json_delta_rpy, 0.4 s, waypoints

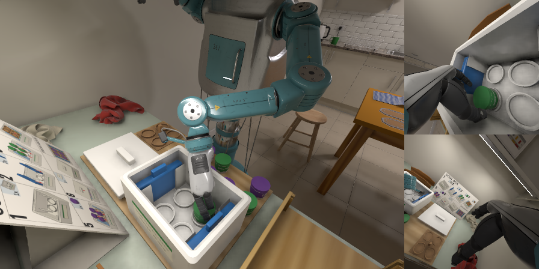R 405 -38 495, 0 0 -100, 100 0 0, 96, tips 15 -12 123, 21 106 124, 4 106 125. L 555 377 98, -20 14 -97, -57 -82 0, 45, tips 15 -5 124, 15 -88 125, 6 -44 72. Camera 764 555 501, -57 -58 -59, -75 66 8

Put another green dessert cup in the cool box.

{"right": {"position": {"x": -0.1, "y": 0.0, "z": 0.1}}, "left": {"position": {"x": -14.6, "y": 6.5, "z": 106.4}, "rotation": {"roll": -5.3, "pitch": -6.4, "yaw": -3.7}, "thumb": {"thumb_x": 0.0, "thumb_y": -0.1, "thumb_z": 0.0}, "index": {"index_x": 0.0, "index_y": -0.2, "index_z": 0.0}, "middle": {"middle_x": 0.0, "middle_y": 0.6, "middle_z": 1.4}}}
